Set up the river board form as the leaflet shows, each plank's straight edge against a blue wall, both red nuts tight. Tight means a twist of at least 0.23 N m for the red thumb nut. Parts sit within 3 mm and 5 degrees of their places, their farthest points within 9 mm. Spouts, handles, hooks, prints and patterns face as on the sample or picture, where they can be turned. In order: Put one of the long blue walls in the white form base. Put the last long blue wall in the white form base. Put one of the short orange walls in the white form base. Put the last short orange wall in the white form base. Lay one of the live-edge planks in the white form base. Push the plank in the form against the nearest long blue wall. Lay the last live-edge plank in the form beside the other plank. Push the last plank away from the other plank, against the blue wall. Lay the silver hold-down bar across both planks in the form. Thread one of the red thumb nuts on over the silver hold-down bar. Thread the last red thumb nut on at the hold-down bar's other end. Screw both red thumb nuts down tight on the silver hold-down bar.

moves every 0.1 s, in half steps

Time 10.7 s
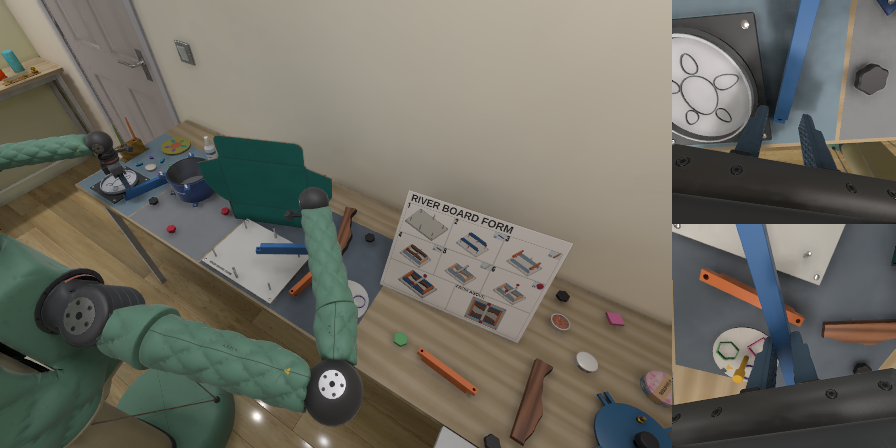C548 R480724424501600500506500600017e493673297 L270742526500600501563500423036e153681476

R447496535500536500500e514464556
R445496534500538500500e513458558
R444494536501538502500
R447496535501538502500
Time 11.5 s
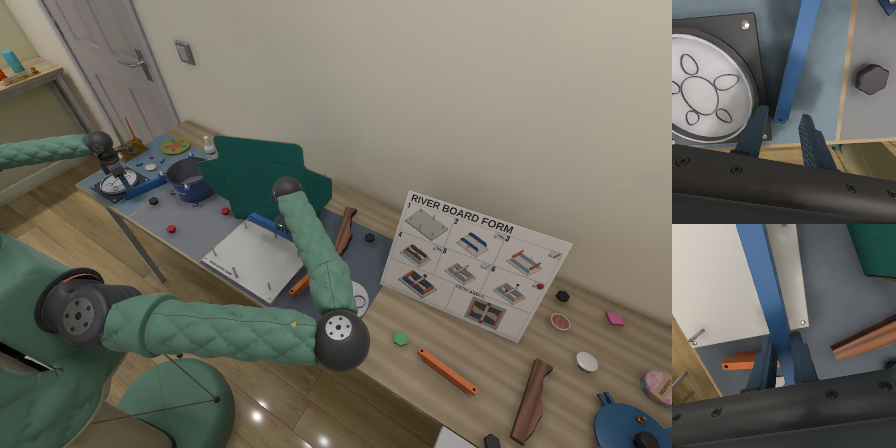C548 R460727438500600500554500584017e497662317 L270742526500600500563500423036e153681476

R488508505
hold
hold
hold
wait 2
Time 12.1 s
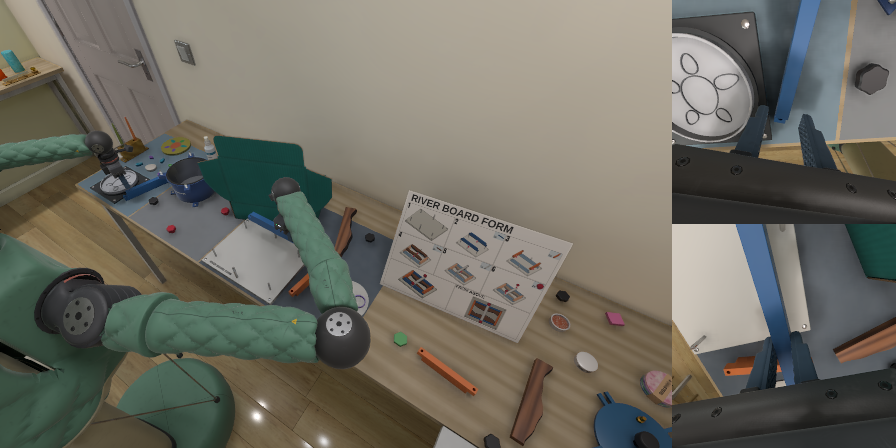C548 R459728438500600500555500583017e498661318 L270742526500600501563500423036e153681476

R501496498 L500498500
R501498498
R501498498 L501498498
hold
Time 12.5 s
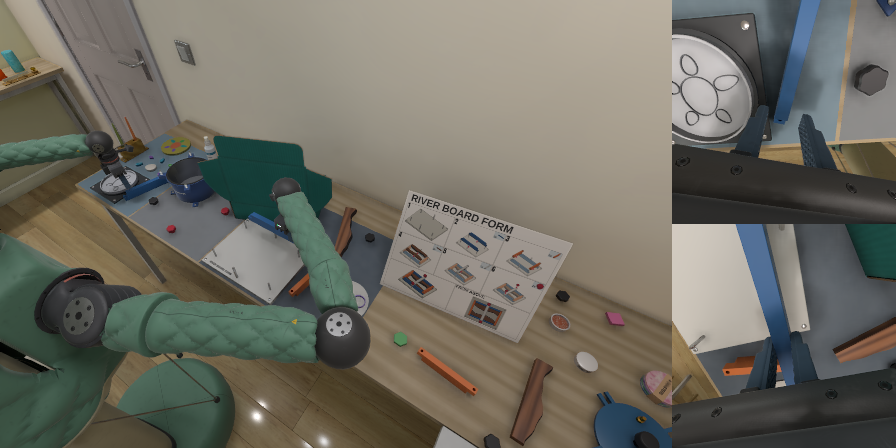C548 R459728438500600500555500583017e498661318 L270742526500600500563500423036e153681476

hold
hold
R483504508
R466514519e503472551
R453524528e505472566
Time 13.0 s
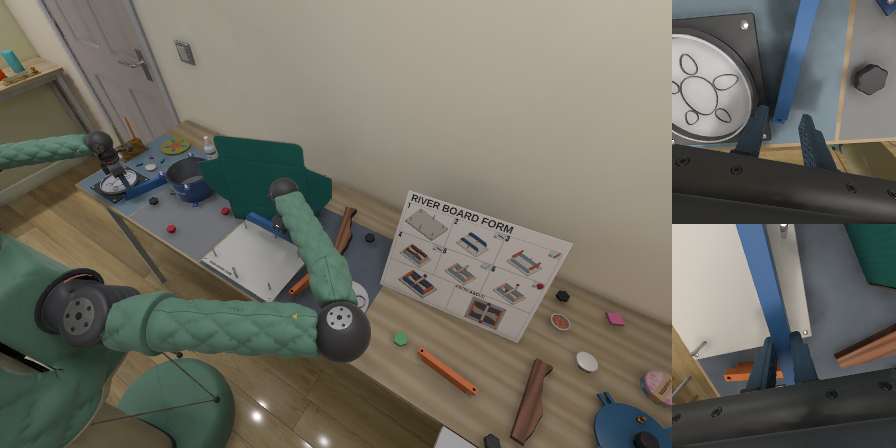C548 R456730441500600500555500583017e498659322 L270742526500600501563500423036e153682476

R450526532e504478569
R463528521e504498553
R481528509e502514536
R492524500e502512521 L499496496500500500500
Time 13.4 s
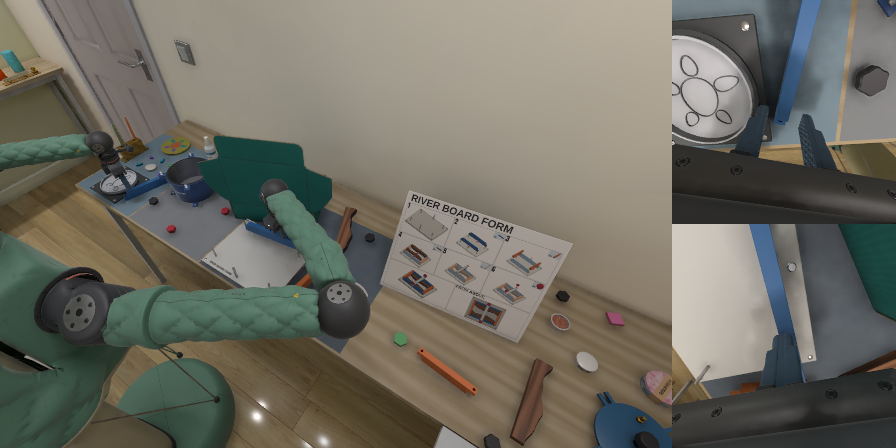C548 R448735446500600500555500583000e499658332 L270742526500600500563500423036e154681476

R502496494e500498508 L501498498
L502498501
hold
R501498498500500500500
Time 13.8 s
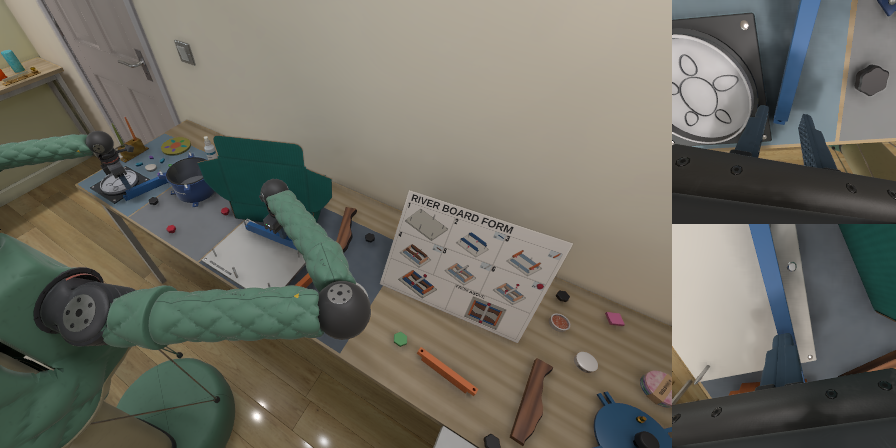C548 R449735446500600500555500583000e499658331 L270742526500600500563500423036e154681476

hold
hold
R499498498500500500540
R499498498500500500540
